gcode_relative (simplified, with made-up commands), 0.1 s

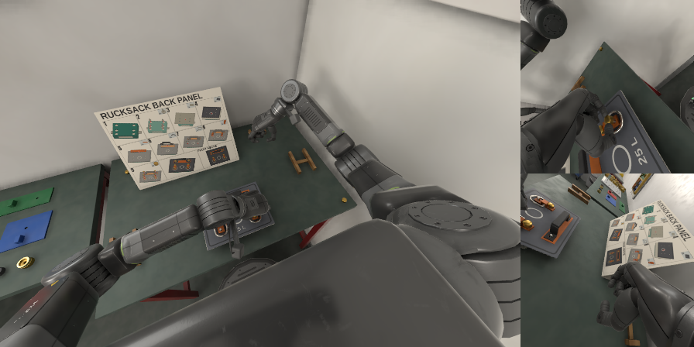R 523 -236 957, -1 0 -100, 26 97 0, 15, tips 17 26 106, 17 68 108, 6 43 74, -10 40 66, -22 39 60. L 275 -99 902, 24 1 -97, 1 100 2, 5, tips 18 -32 107, 18 -60 108, 7 -44 66, -10 -41 59, -21 -41 54. Base. Head -23 55. Camera 59 -30 1464, 53 -22 -82, -39 -92 0

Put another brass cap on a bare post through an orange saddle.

T1 G91 G1 X0.0 Y0.0 Z0.0 A0.0 B0.0 C0.0 S14.5
T2 G91 G1 X0.1 Y0.0 Z-2.3 A0.0 B0.0 C0.0 S1.3
